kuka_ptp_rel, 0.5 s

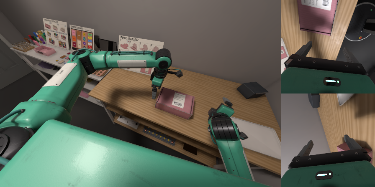R joints -3 29 -14 140 164 83 -45, 502 -321 163, 83 -32 -45, -42 17 -89, 110. L joints 82 23 -83 105 84 -95 -17, 523 26 187, 0 -1 -100, -99 14 0, 110. Torso joints 654. Base. Camera 127 20 638, 60 16 -79, 27 -96 0

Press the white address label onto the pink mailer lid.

R: PTP_REL {A1 0.06, A2 -0.05, A3 -0.10, A4 0.03, A5 -0.11, A6 0.09, A7 -0.04}
L: PTP_REL {A1 0.02, A2 0.97, A3 0.23, A4 0.64, A5 0.15, A6 -0.12, A7 -0.35}
